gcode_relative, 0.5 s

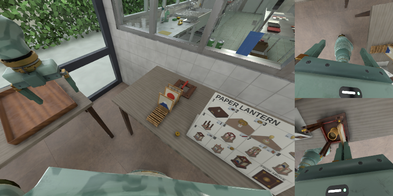R -13 -786 1066, 0 0 -100, -53 -85 0, 4. L 349 364 1137, 0 0 -100, 57 -82 0, 110. Base. Camera 128 6 1414, 64 5 -77, 8 -100 0

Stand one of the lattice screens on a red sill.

T1 G91 G1 X-0.7 Y-0.6 Z-67.1 A0.0 B0.0 C0.0 S0.0
